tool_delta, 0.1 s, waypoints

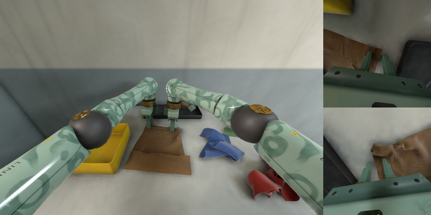R 58 385 433, -1 100 -4, -15 -4 -99, 30. L -65 386 453, -1 100 -5, 15 6 99, 31. Base. Head 0 32. Camera 1242, 0 52 85, 100 0 0

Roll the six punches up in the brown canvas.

R500500500500501499500 L500500500500501499500 B500500500 E499500
